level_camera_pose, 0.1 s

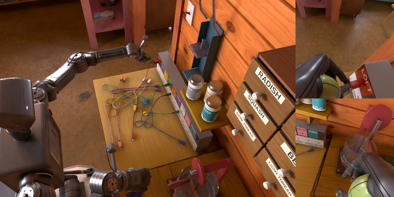R -22 871 330, -2 93 38, 100 0 5, 12, tips 15 28 124, 15 66 125, 7 44 74, -10 40 66, -22 40 59. L 39 1013 1108, 72 69 -3, 30 -34 -89, 0, tips 16 -42 123, 16 -53 125, 6 -44 67, -10 -40 59, -21 -40 54. Base. Camera 1125, 1 78 62, 100 -1 0
R494718333498593538600500505012t500500500i500500500m500500500r500500500l500500500 L510753527572569497530466411000t500500500i500500500m500500500r500500500l500500500 B500500500

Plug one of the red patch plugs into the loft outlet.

R495718333498593538600500505012t499500500m500500499 L509753526572569496528465411000t499507501i499495500m500501504r500499504l501501504 B500500499
